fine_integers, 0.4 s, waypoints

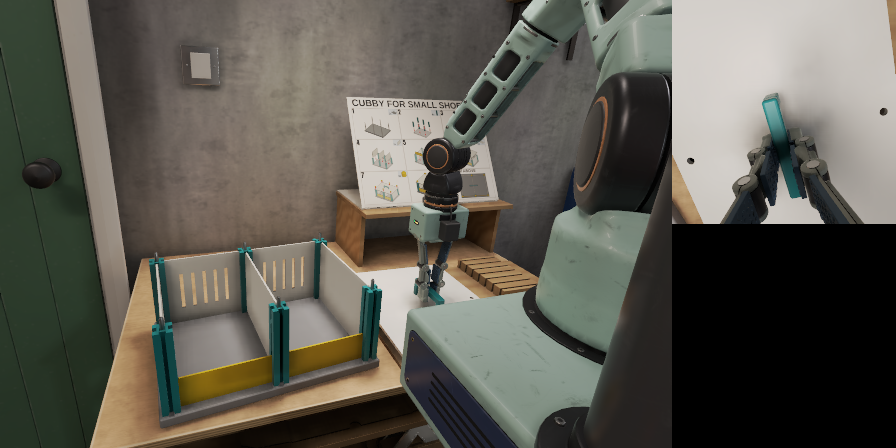R 463 -108 60, 0 0 -100, -2 -100 0, 13. Base. Camera -166 328 453, 89 -32 -33, -32 -95 4
46272,-10829,5993,31398,-318,12,1292,0,0,0

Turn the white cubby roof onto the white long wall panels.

46198,-9511,19512,31385,-722,37,1,-14,-4,2
